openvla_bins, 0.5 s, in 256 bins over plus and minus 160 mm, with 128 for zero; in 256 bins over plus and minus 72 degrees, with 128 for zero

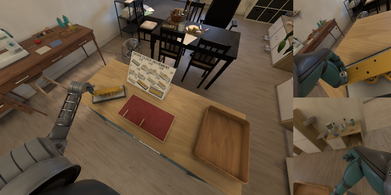R 503 528 257, 26 -37 89, 83 56 -1, 96, tips 15 -12 123, 21 106 124, 4 106 125, -13 107 122. L -467 -47 841, 0 53 85, 43 77 -48, 17, tips 17 -31 124, 23 -62 124, 6 -64 125, -10 -41 60. Base. Head 36 59. Camera 786, 0 -52 -85

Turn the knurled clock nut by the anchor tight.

128 128 128 128 128 128 255 128 128 128 128 128 128 128 128 128 128 128 128 127 130 128 128 176 207 7 127 128 128 128 128 128 128 128 128 128 127 125 128 128 128 128 128
